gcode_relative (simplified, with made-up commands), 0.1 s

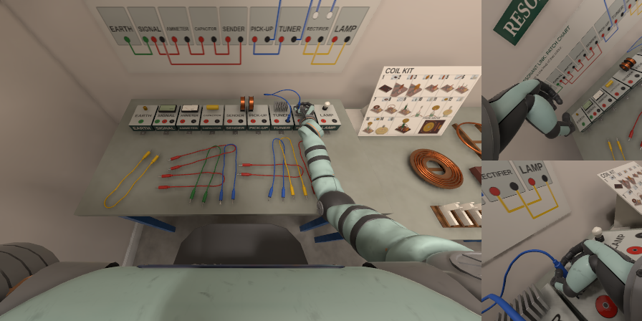R 698 -260 66, 83 48 -29, 50 -87 1, 0, tips 16 30 89, 16 47 91, 5 38 53. L 471 304 488, 0 0 -100, -100 0 0, 11, tips 14 -22 91, 14 -56 92, 5 -37 62. Base. Head 0 55. Camera 105 2 577, 50 0 -86, 0 -100 0

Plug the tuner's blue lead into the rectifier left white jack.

T1 G91 G1 X-0.9 Y-0.5 Z-4.3 A-0.5 B1.3 C-0.1 S0.3
T2 G91 G1 X0.0 Y0.0 Z0.0 A0.0 B0.0 C0.0 S11.6
